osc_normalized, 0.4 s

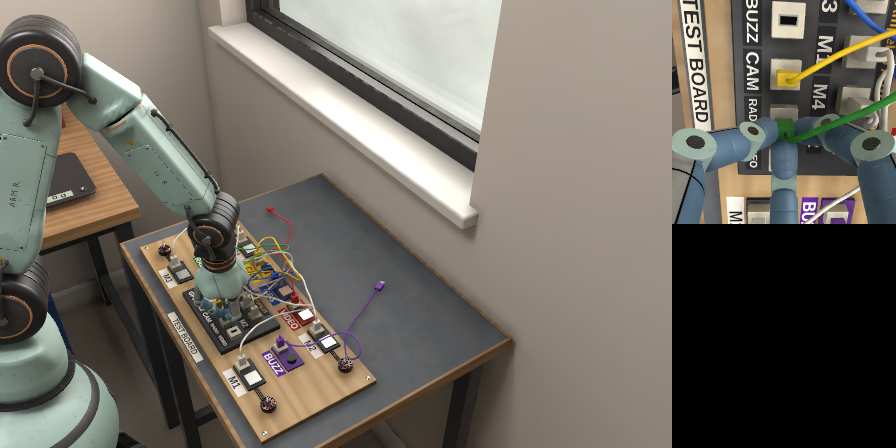R 260 -155 61, 9 12 -99, 67 -75 -4, 5, tips 0 -12 146, 12 9 146, -3 2 139. Base. Camera -310 -828 934, 64 46 -61, 59 -81 0

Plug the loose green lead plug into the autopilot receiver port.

[-0.001, 0.003, -0.019, -0.005, 0.000, 0.047, 1.00, 0.000, 0.000, 0.000, 0.000, 0.000, 0.000, 0.000, 0.000, 0.000, 0.000, 0.000, 0.000]
